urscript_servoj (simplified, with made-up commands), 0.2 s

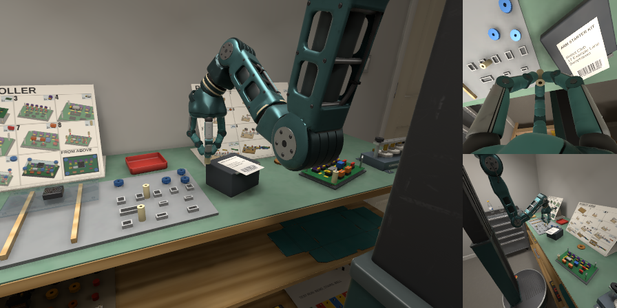R joints -2 2 123 25 -92 148, 413 60 131, 0 1 -100, -74 -67 -1, 10, tips 0 -12 152, 12 7 152, -12 7 152. Torso joints 796. Base. Camera -170 290 365, 83 -43 -36, -45 -89 3
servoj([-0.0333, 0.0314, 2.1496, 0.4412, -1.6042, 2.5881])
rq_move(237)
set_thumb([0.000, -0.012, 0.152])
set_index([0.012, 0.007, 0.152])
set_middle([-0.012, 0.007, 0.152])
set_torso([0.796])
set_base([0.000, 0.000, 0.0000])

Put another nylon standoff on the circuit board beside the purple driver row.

servoj([0.1686, 0.0180, 2.1627, 0.3934, -1.5817, 2.6323])
rq_move(255)
set_thumb([0.000, -0.004, 0.148])
set_index([0.002, 0.001, 0.146])
set_middle([-0.002, 0.001, 0.146])
set_base([0.000, 0.000, -0.0003])
